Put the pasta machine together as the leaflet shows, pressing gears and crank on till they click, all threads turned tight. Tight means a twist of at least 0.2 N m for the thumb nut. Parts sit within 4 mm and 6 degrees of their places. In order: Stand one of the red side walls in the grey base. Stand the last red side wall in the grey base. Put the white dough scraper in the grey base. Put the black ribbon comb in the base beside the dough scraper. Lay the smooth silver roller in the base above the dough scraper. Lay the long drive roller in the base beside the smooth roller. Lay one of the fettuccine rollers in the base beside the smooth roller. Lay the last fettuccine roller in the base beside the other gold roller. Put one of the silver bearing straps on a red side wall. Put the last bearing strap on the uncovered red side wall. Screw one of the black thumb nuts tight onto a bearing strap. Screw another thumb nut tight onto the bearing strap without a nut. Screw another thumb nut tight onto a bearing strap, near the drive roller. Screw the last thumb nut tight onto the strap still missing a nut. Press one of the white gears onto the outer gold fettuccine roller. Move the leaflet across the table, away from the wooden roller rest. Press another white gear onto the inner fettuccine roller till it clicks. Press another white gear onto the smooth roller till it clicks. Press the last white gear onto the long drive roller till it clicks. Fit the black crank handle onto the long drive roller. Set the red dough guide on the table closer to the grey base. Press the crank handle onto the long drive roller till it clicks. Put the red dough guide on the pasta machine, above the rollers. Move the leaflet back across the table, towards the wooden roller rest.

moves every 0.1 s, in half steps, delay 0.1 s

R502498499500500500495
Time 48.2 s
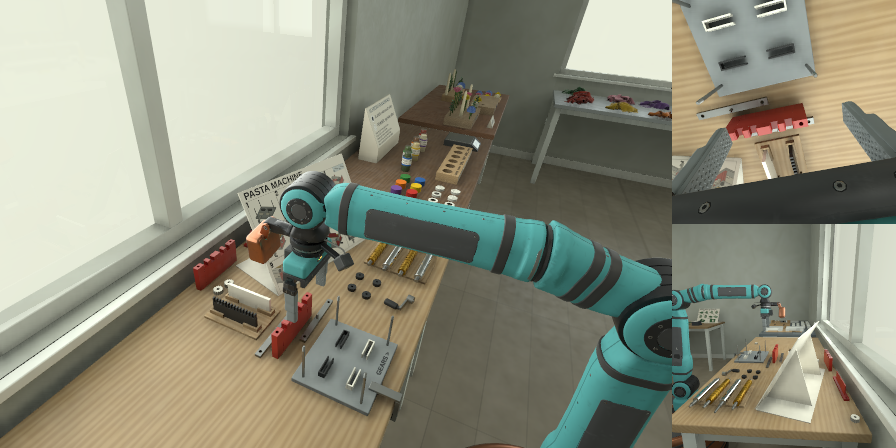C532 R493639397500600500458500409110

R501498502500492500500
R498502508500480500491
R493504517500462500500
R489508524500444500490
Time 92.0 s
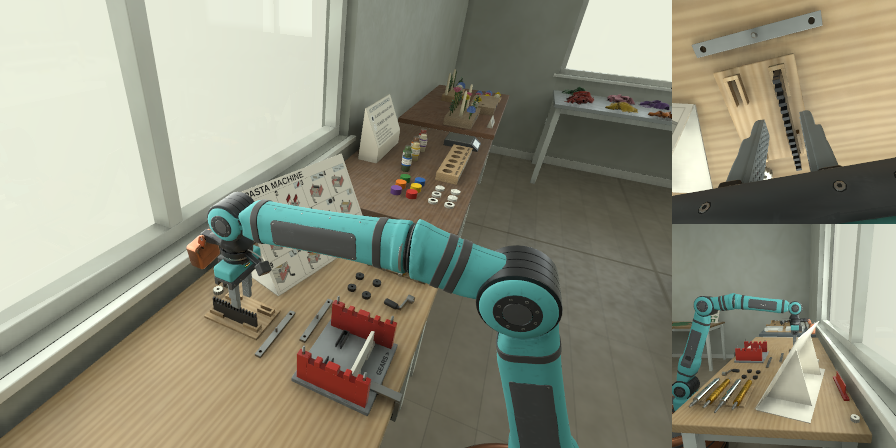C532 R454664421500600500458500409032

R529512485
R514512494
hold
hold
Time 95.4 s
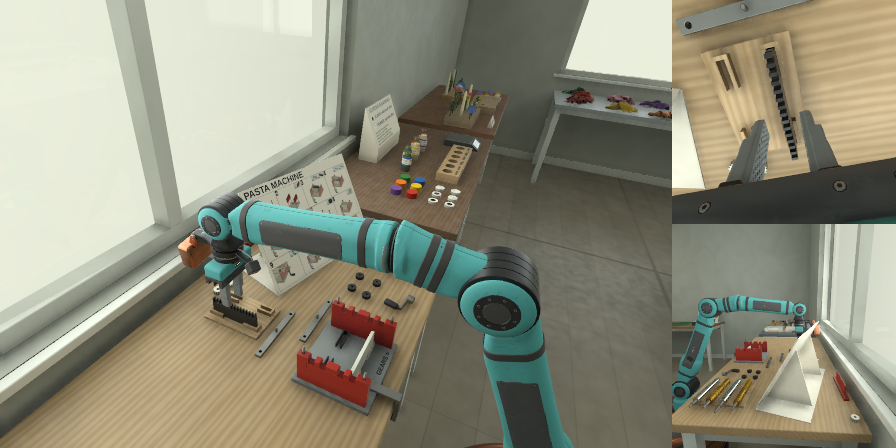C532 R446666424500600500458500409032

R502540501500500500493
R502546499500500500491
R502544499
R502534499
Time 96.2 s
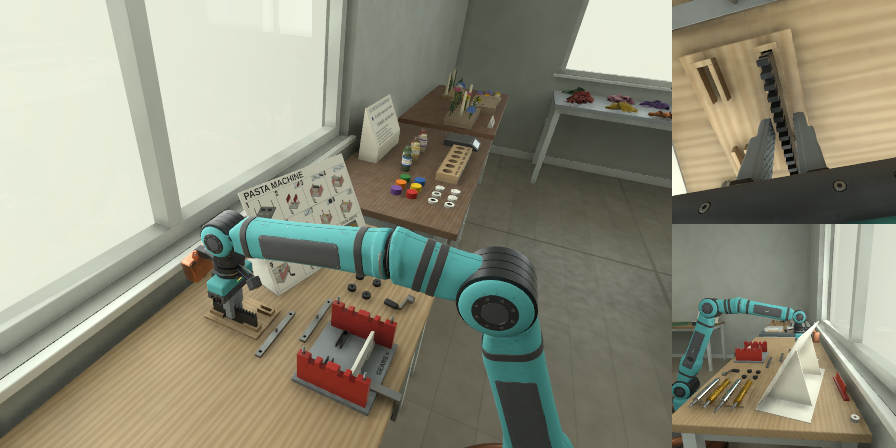C532 R447677424500600500458500409020

hold
hold
R502498499
hold
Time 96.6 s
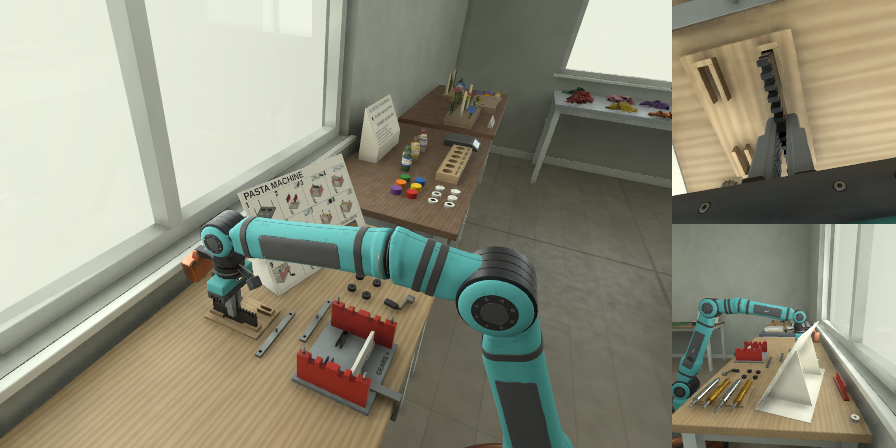C532 R447677424500600500458500409007

hold
R502476501
R502450501
R502412501
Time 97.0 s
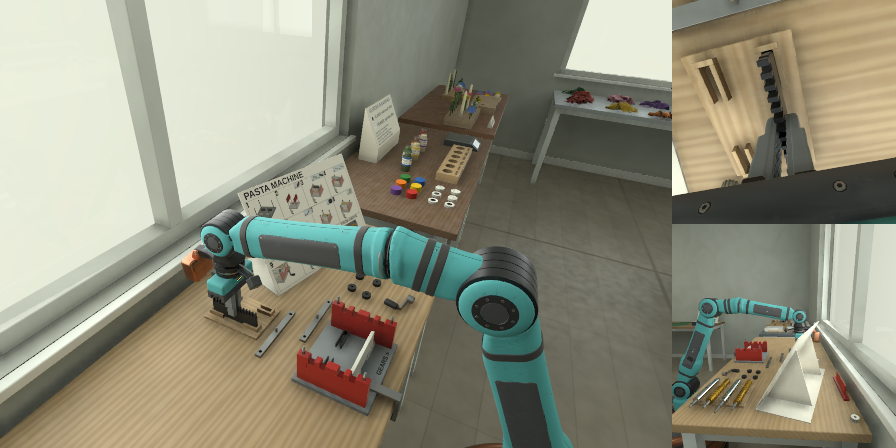C532 R447675424500600500458500409007

R502386499
R502370499
R505366497500498500500
R516372494500490500500
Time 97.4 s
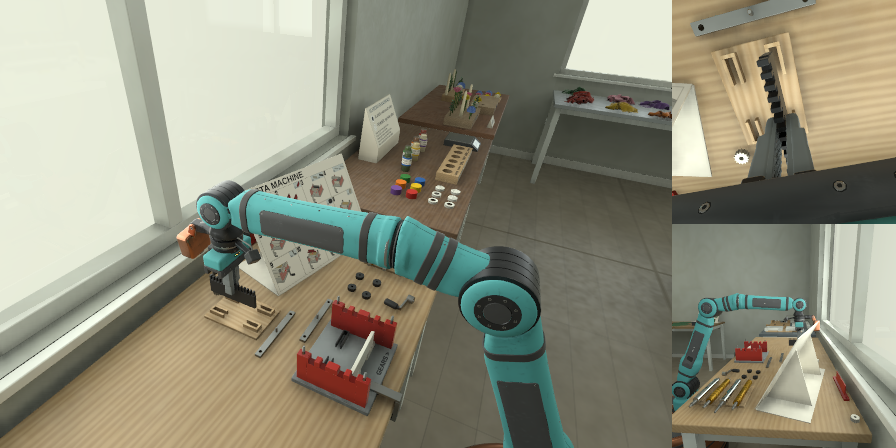C532 R447656424500600500458500409007

R530384488500480500500
R552414479500464500500
R568446472500452500500
R587476465500438500500
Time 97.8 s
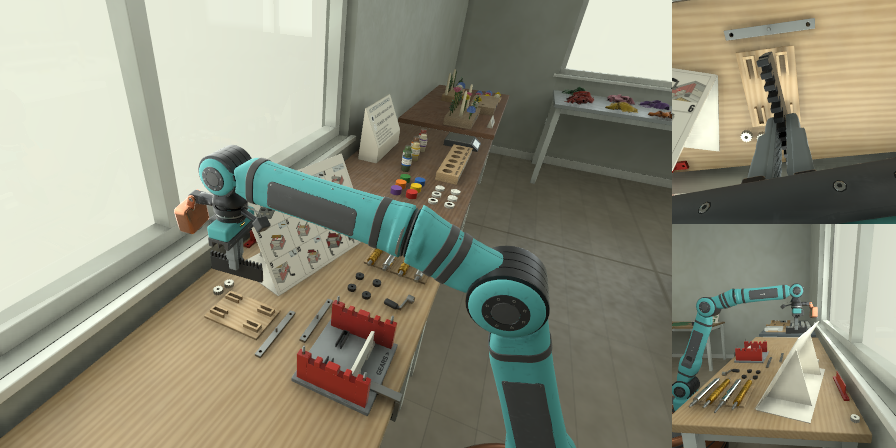C532 R452637422500600500472500404007

R601490460501430498500
R608496458500424500500
R610496457500422500500
R610498457500422500500
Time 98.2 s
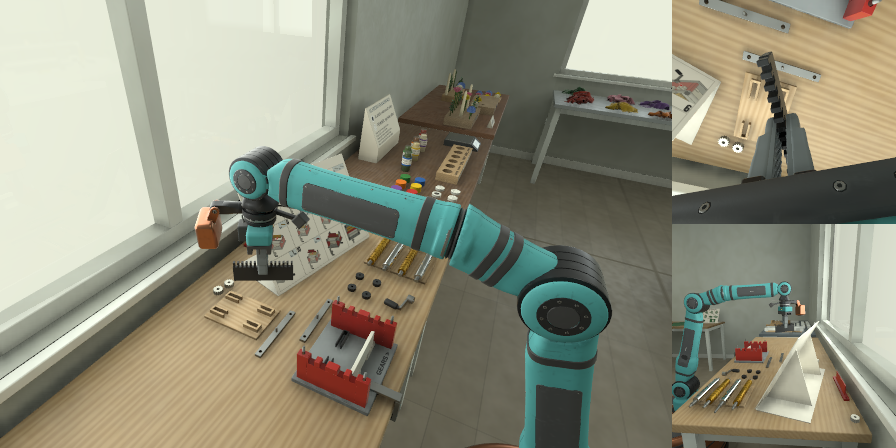C532 R470636415500600500515500401007

R610498457501422498500
R610498457501424498500
R608498456499424498500
R603498459498426499500
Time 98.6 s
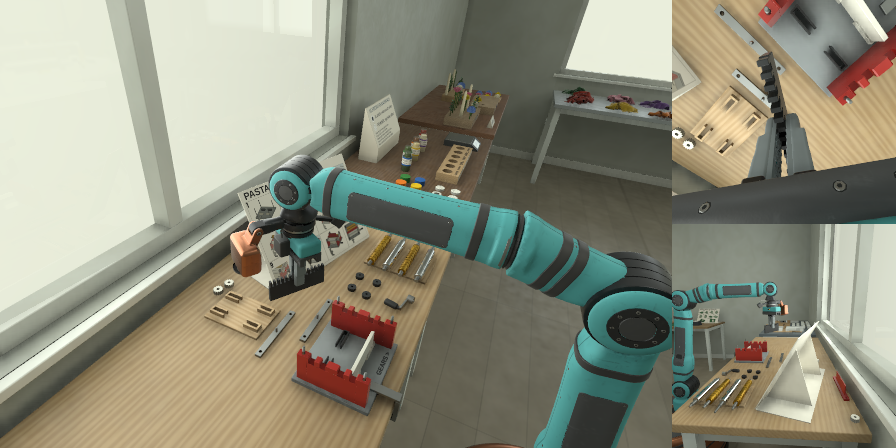C532 R489636408500600501559501419007

R596506463498432499500
R580530469500444500500
R563560474500456500500
R540594482501470498500
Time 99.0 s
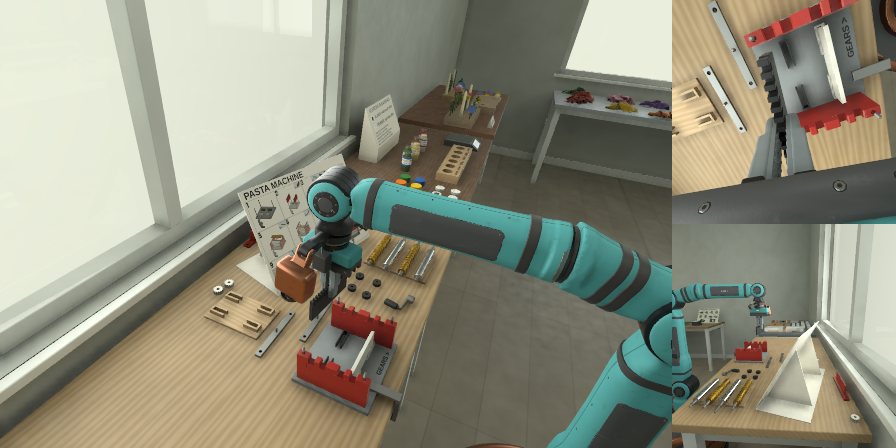C532 R505639402500600500586501448007

R524614490
R509620496500494500500
R504612499
R502588499
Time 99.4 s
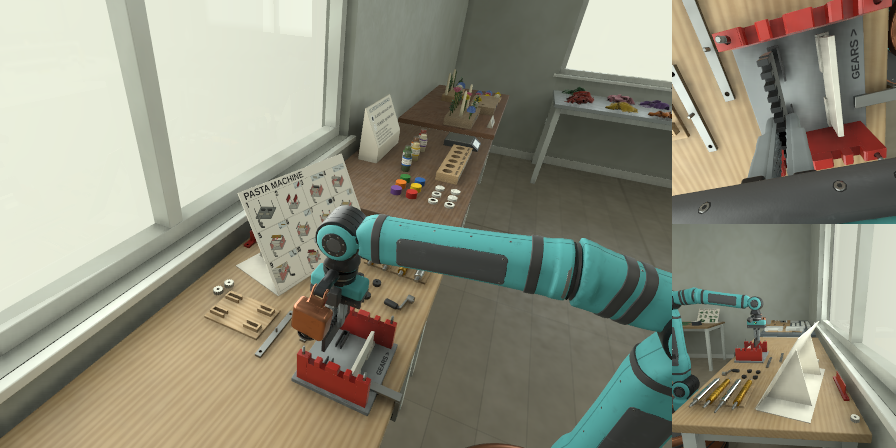C532 R509659400500600500590500457007

R502564499
R502534499
hold
hold
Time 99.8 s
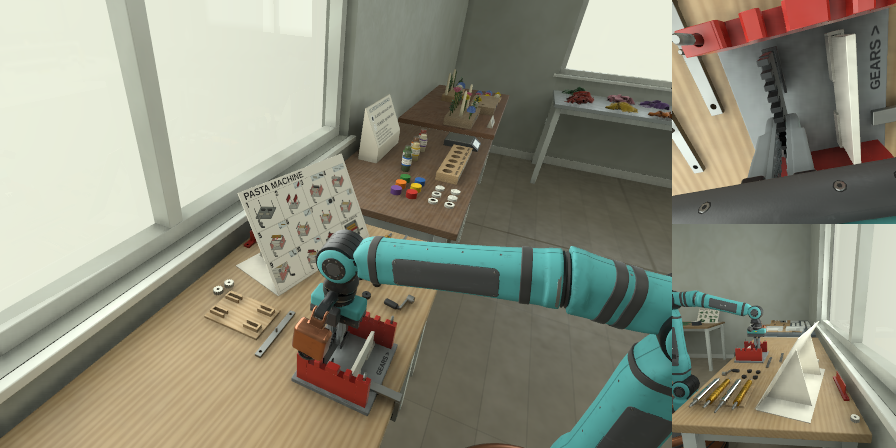C532 R509670400500600500591500457007

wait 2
R501500498
R501502498500498500500
R501506498
R502508501
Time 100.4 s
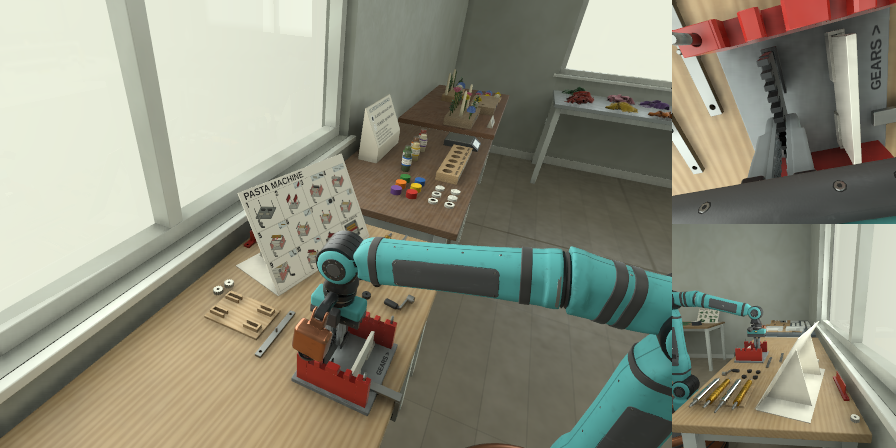C532 R509670400500600500591500458007

R504508501
R503504503
R500502500
R498500499
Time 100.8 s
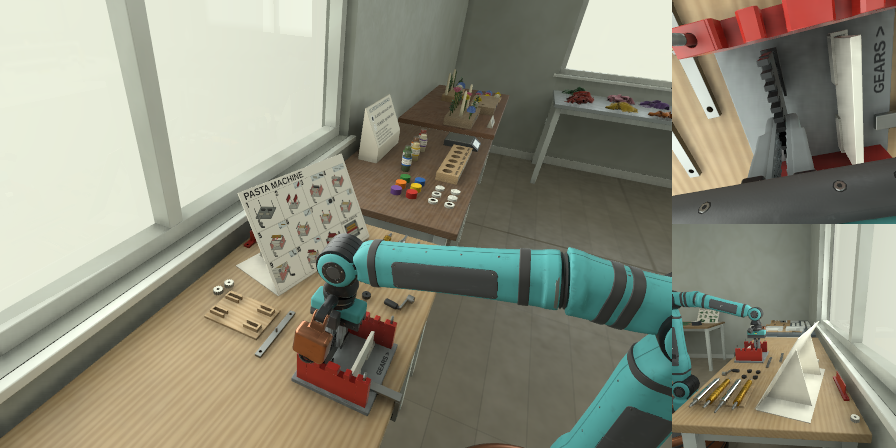C532 R509672400500600500591500458007

R497500495
R500500494
R504500495
R506500500
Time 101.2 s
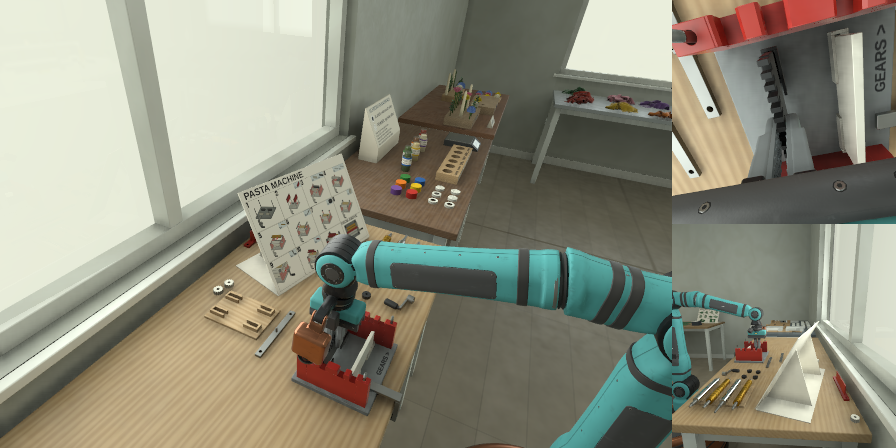C532 R509672400500600501591500458007

R506498502
R503500505
R501502502
R500506500
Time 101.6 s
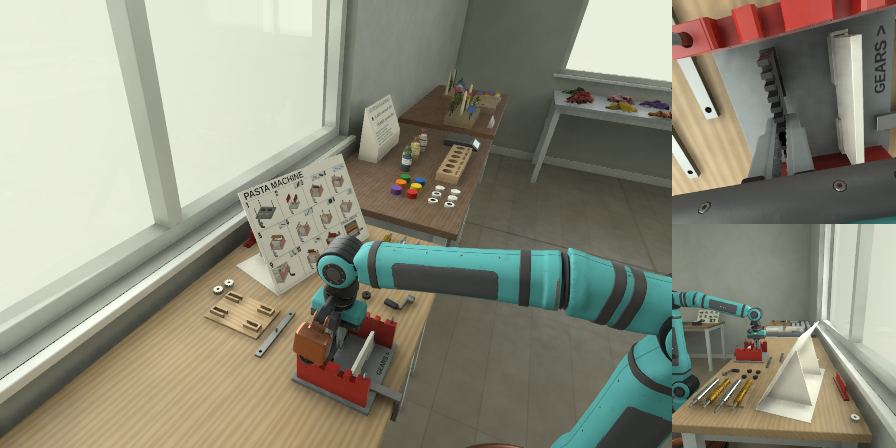C532 R509673400500600500591500458007

R501510498
R501510498
R501510498
R502510499
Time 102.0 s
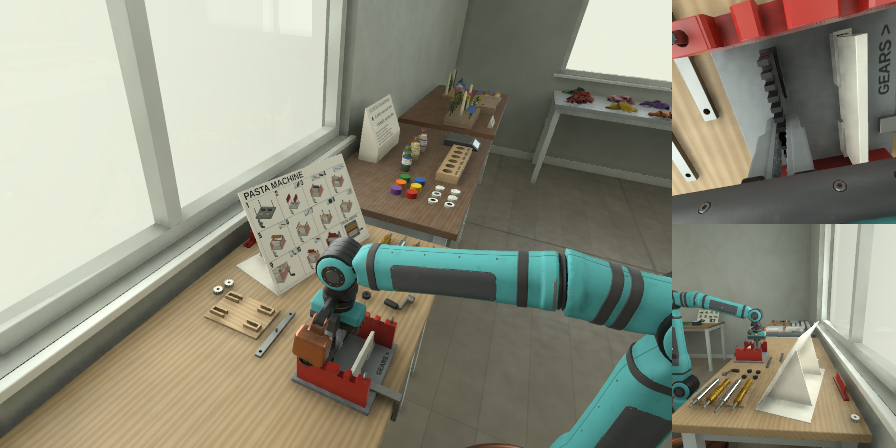C532 R509674400500600500591500458007

hold
hold
hold
R502498501500500500500
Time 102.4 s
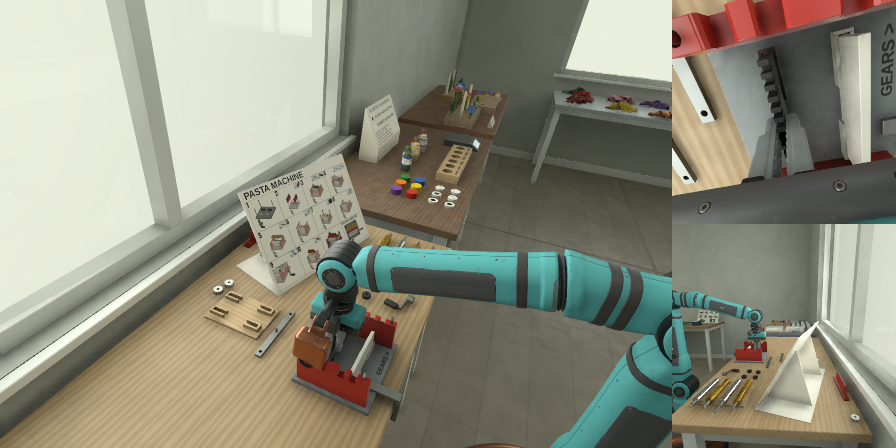C532 R509676400500600500591500458007

hold
hold
R501498498
R501498498500500500513
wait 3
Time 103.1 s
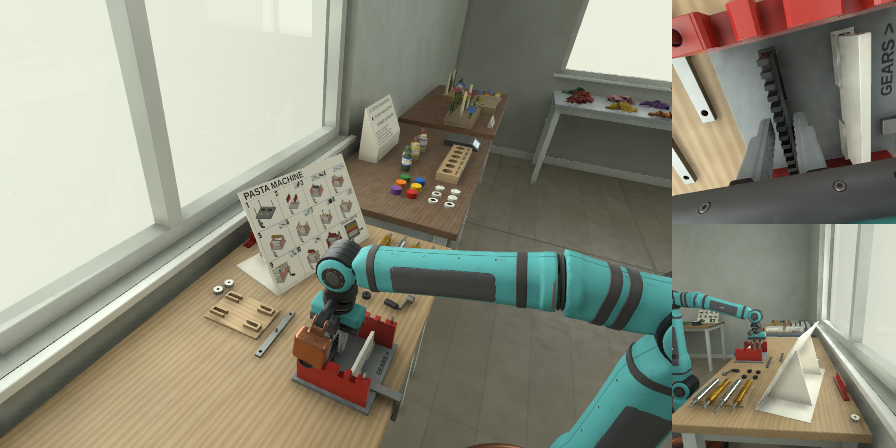C532 R509676400500600500591500458020

R502496499
R502482499
R502464501
R503448503
R507440506
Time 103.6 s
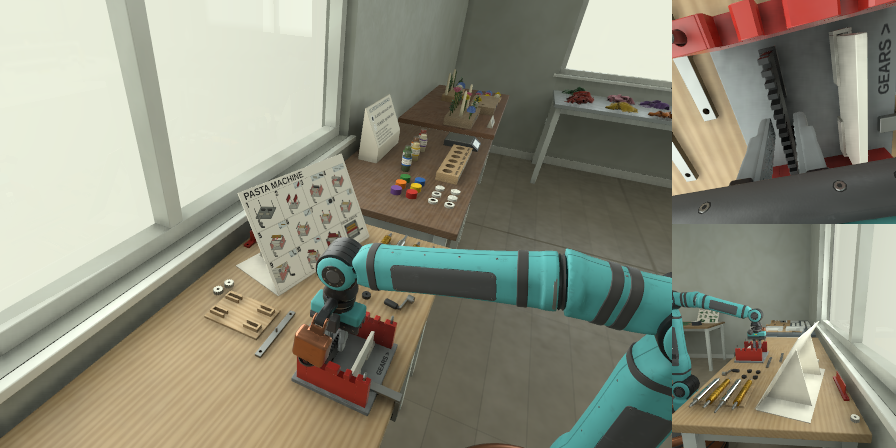C532 R509673400500600500591500458020

R522436525
R542436549501500498504
R563446576
R577460593501502498505
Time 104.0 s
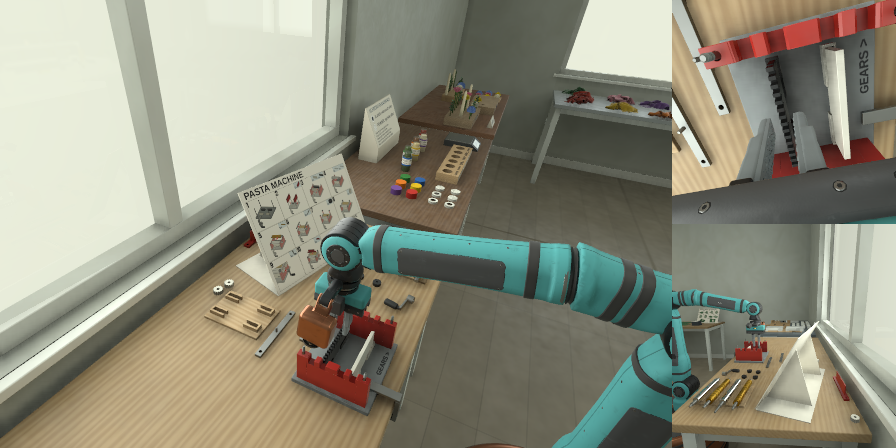C532 R512663404500600500591500458021

R585476603
R588486606
R588494608
R588498606502502501504
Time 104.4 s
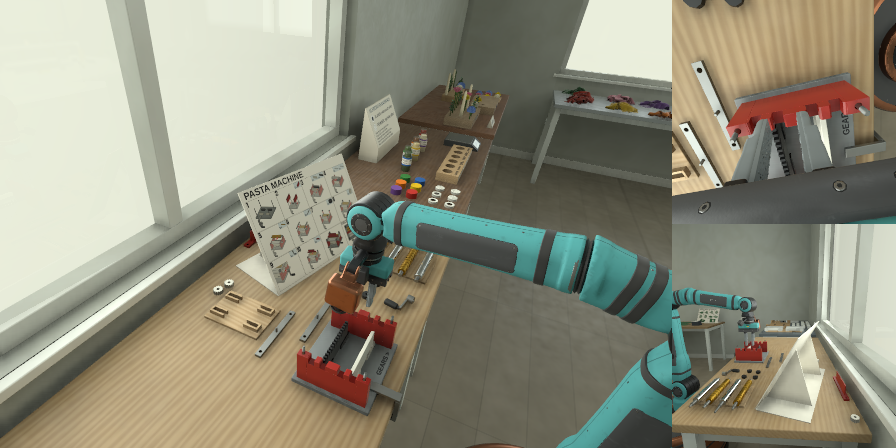C532 R526657421500600500591500458026

R588500606
R588500606
R588500606
R588500608501500498505
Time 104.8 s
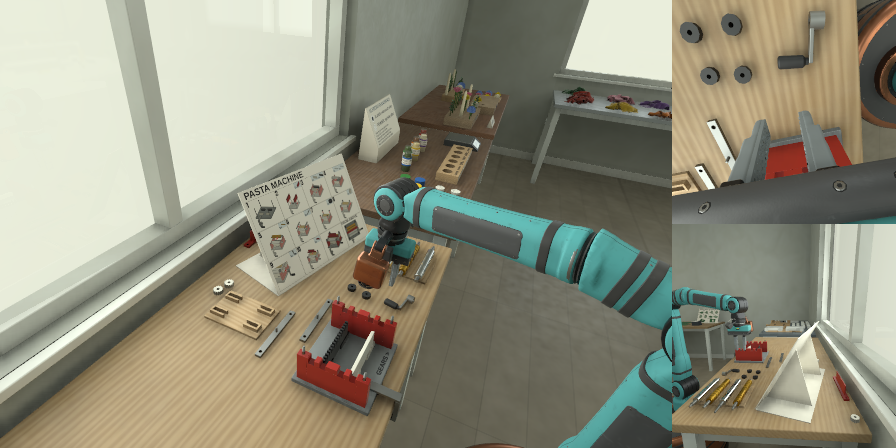C532 R541657440499600500590501457030

R590502609
R590502609501502498500
R588504606
R588508606502502499504
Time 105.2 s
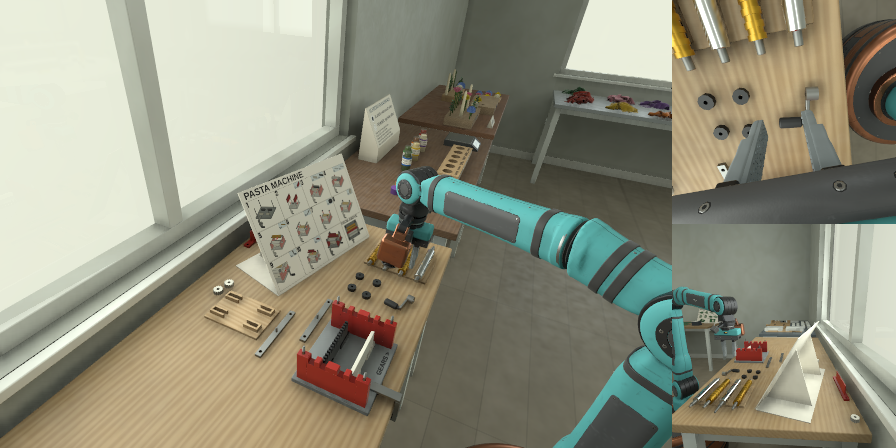C532 R556657459499600499590500457035

R586518606
R585528603
R572544589
R557556568501502498500
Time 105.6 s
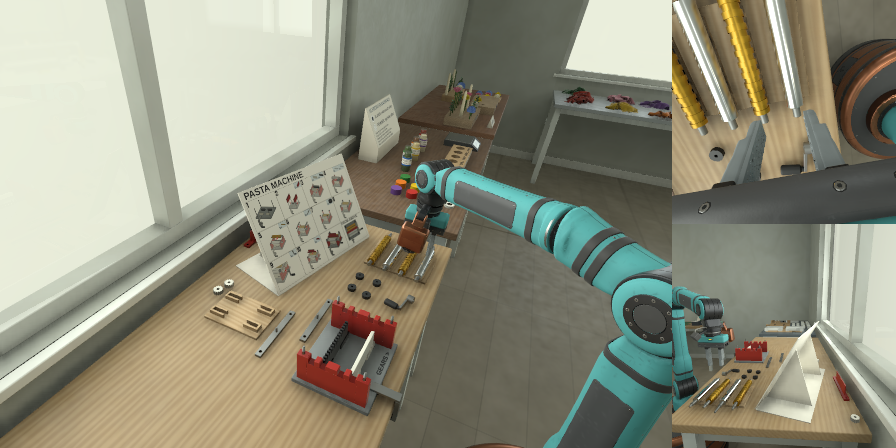C532 R571660478499600500590500456039

R536560541
R517552520
R507532504
hold
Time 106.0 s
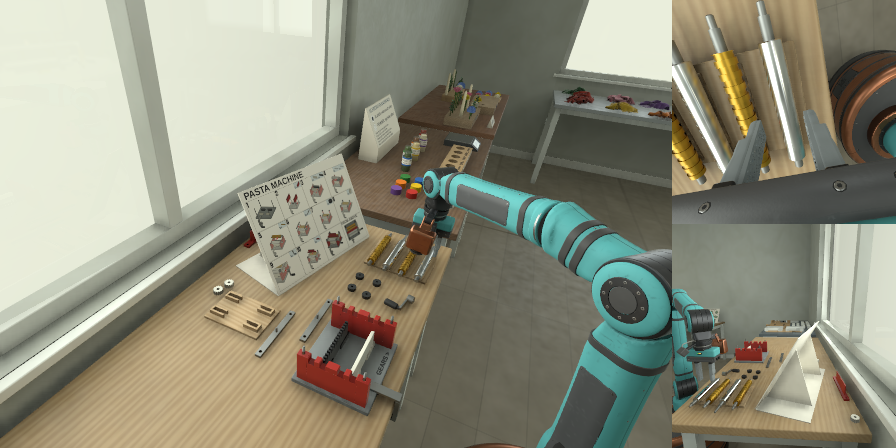C532 R578670488500600500590500455039

hold
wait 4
R499498498
hold
hold
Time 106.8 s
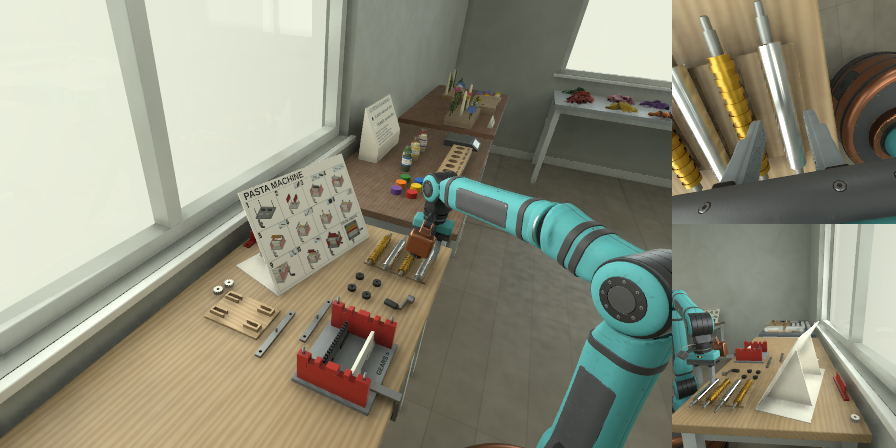C532 R578672488500600500589500455039

hold
R502514494
R502532494500500500497
R502544492
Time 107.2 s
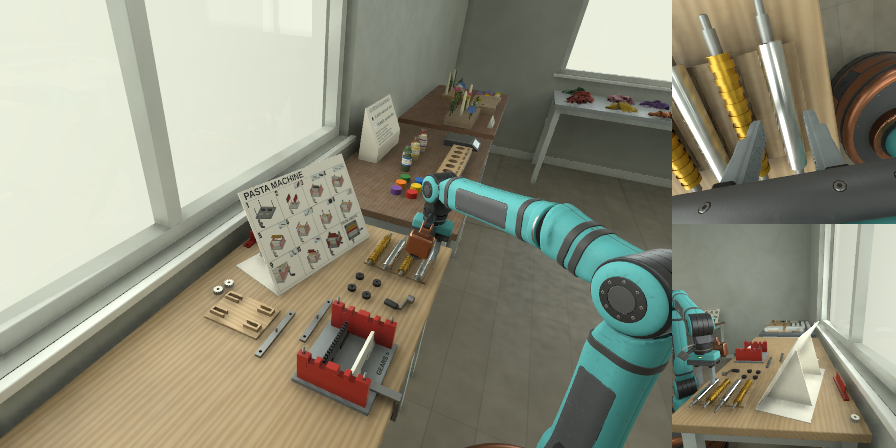C532 R578674488500600500589500455039

R502542494
R502526494
hold
hold
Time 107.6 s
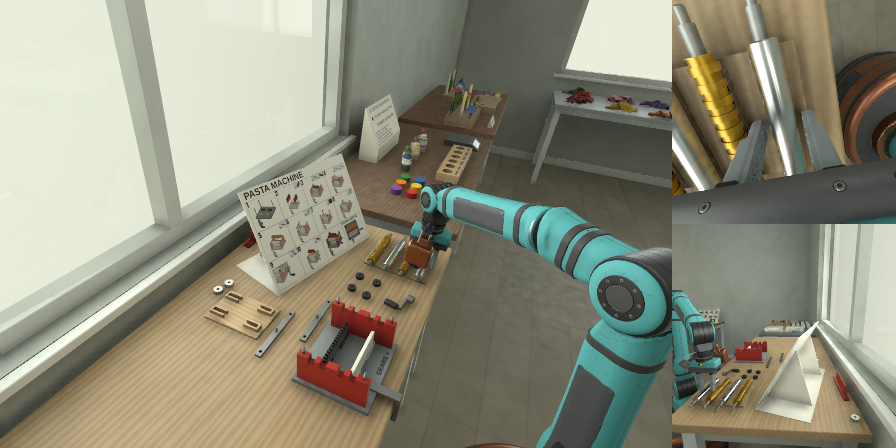C532 R578681487500600500589500455036

R501498498502502501464
hold
hold
R501498498500500500500
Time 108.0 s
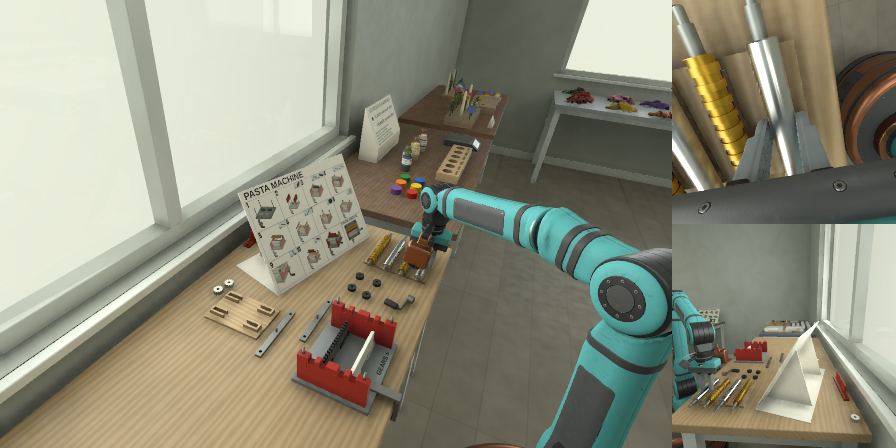C532 R578681487500600500589500455024

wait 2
R501482496
R500466494
R490442478
R477428458
R459422432500498500500
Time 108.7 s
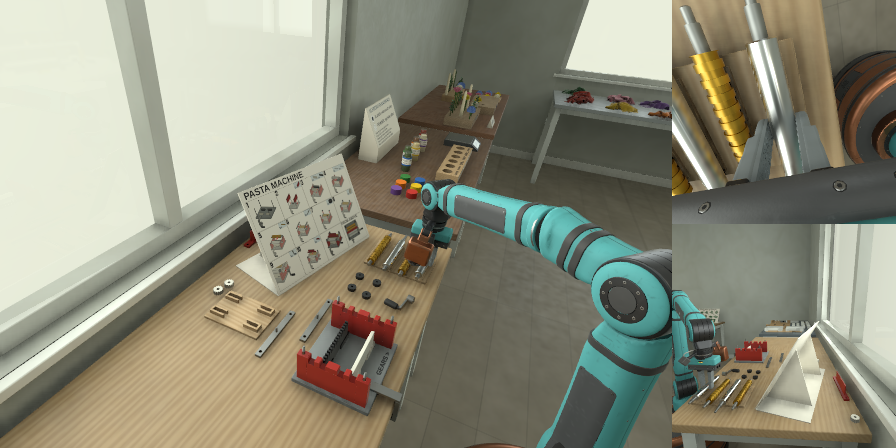C532 R578677486500600500589500455024

R448430412
R441444400
R437456395
R435464392
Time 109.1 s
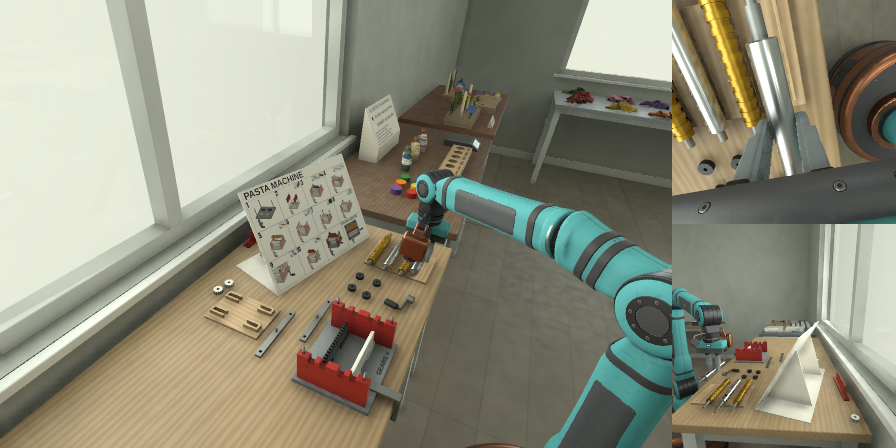C532 R570665473501600500590500455024

R433470391499498502500
R433472391
R433474391
R433474391500498500500
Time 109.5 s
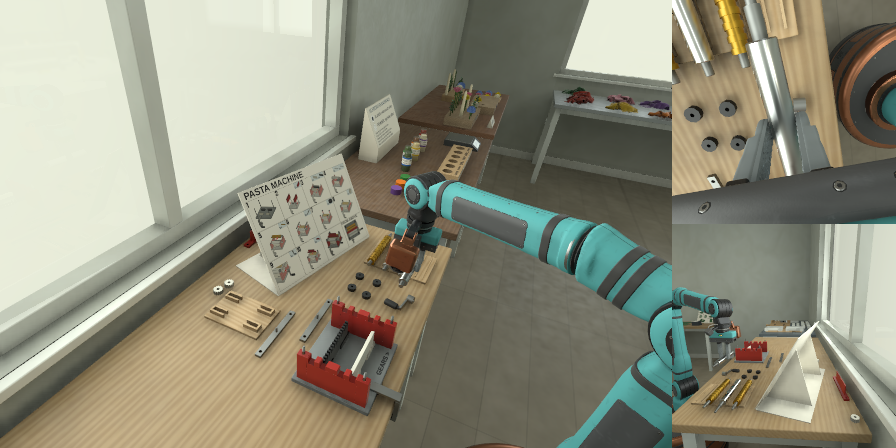C532 R558659454500600500590500456024

R433474391
R434474390
R434474390
R434476390
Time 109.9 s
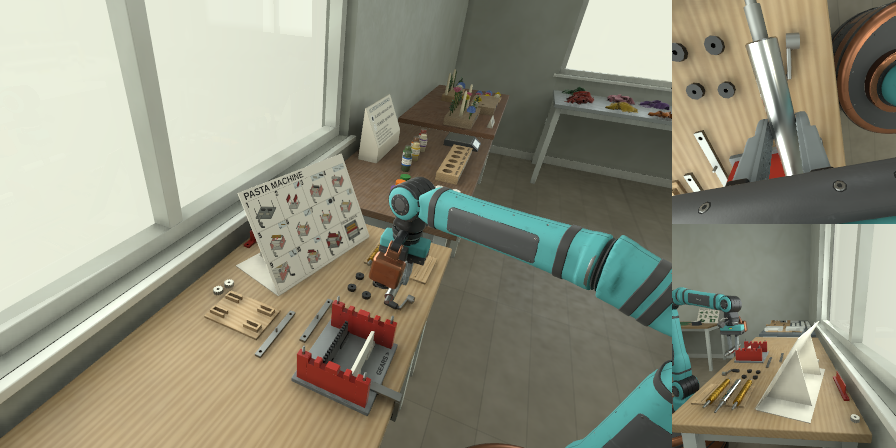C532 R546655435501600501590500457024

R433478391499498502500
R433480391
R433484391
R435496392
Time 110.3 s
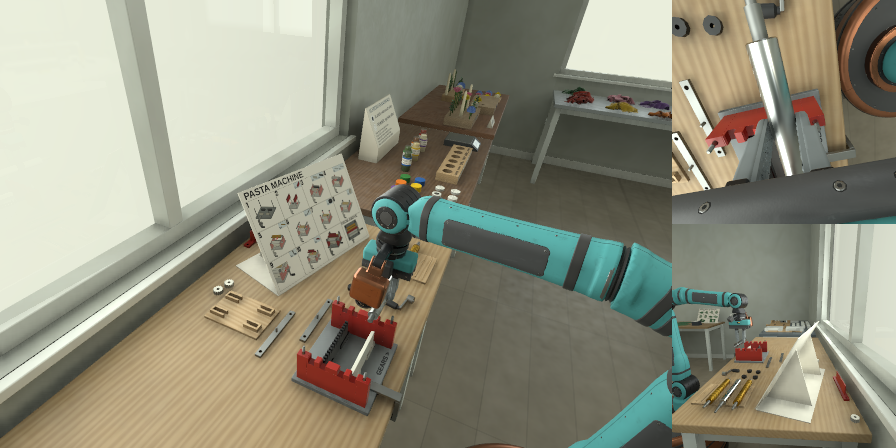C532 R535652416501600501590500457024

R438510397
R449528415
R461542439498498499500
R479546465
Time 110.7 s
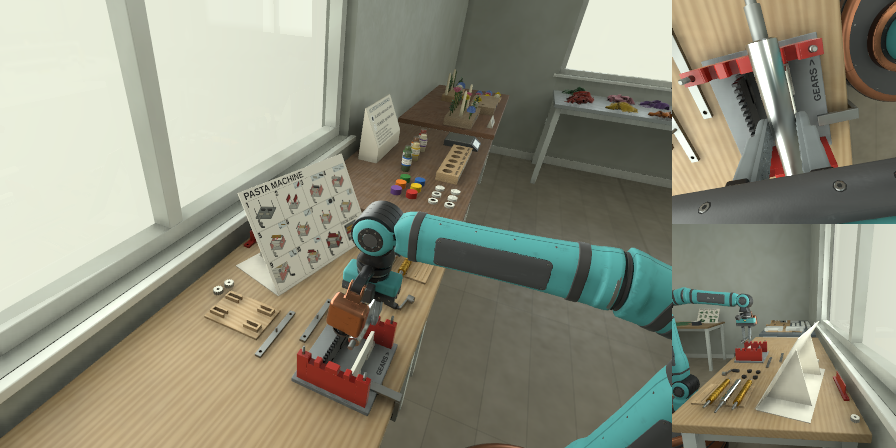C532 R524653398500600501591500458024

R492540485
R499524496499500502500
hold
hold
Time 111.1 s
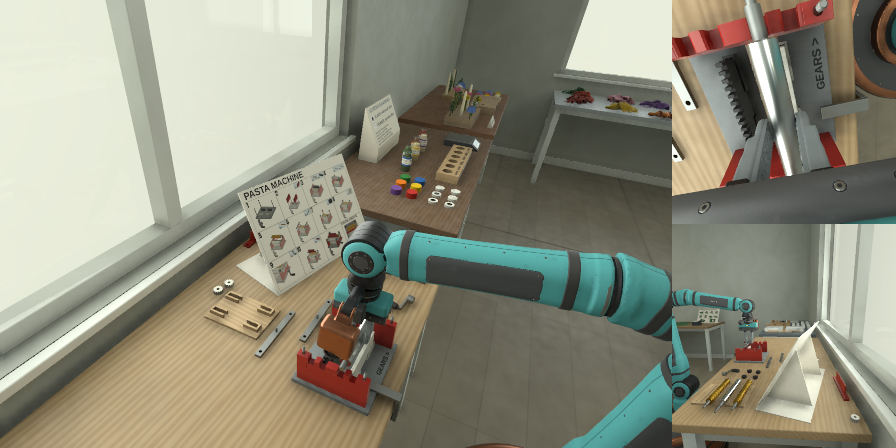C532 R521661394501600500591499458024

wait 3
R502496501
R504496501
hold
hold
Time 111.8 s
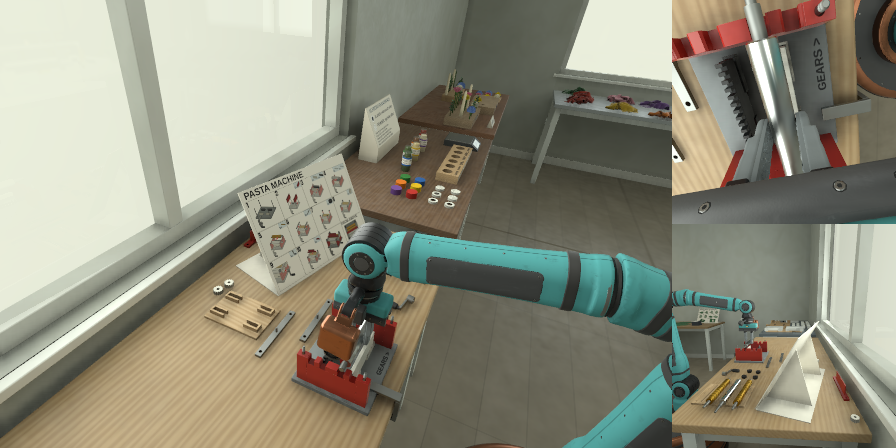C532 R521661394500600500591500458024

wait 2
R500500500
R498502499
R498506499
R500506500
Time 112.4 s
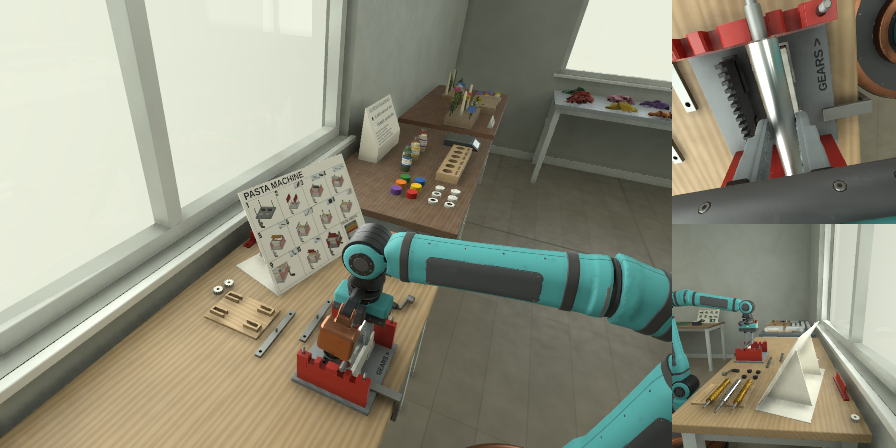C532 R521662394500600500591500458024

R502508499
R502510499
R502510499
R502510501
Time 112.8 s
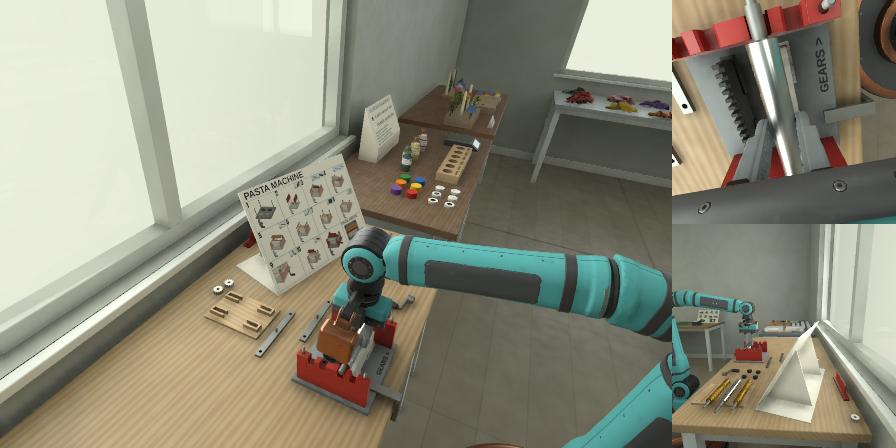C532 R521664394500600500591500458024

R502508501
R502508501
hold
hold
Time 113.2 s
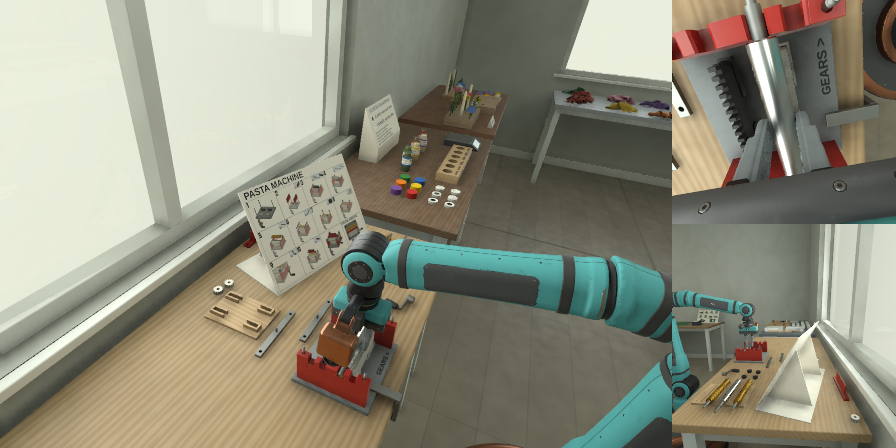C532 R521666394500600500591500458024

R501500498
hold
hold
R502496501
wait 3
R502498499500500500510
R502498499500500500507
hold
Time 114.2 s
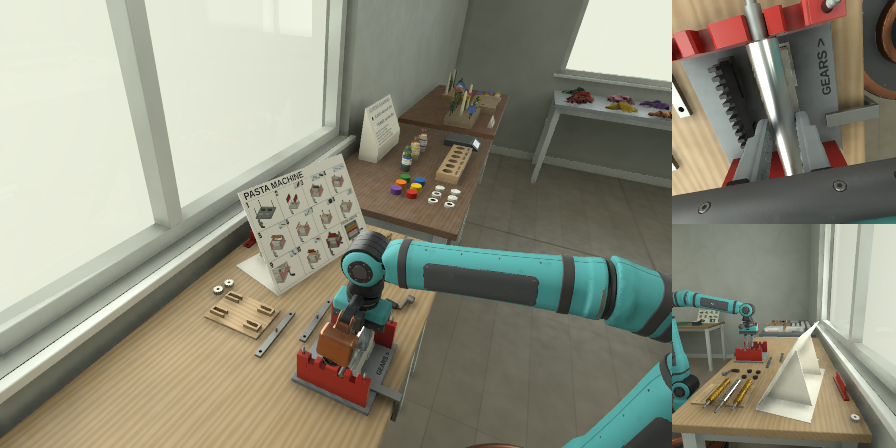C532 R521666394500600500591500458025

hold
hold
R501488498
R500476500
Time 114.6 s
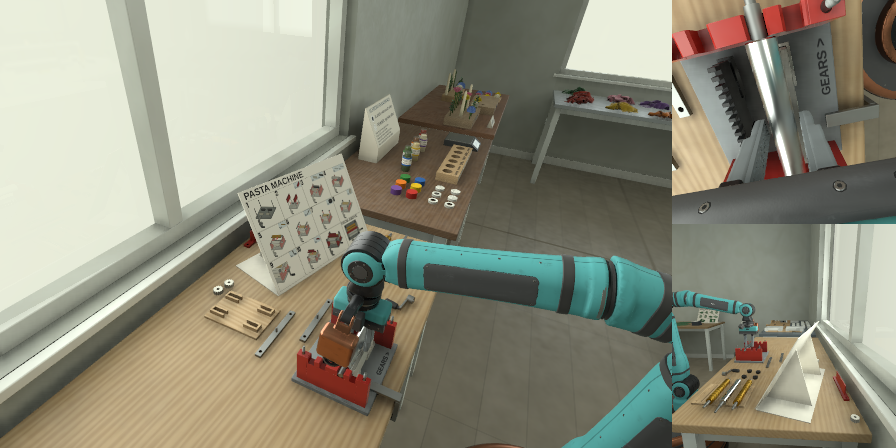C532 R521666394500600500591500458031

R505464512
R512458530
R524462561500502500500
R533468588500502500503
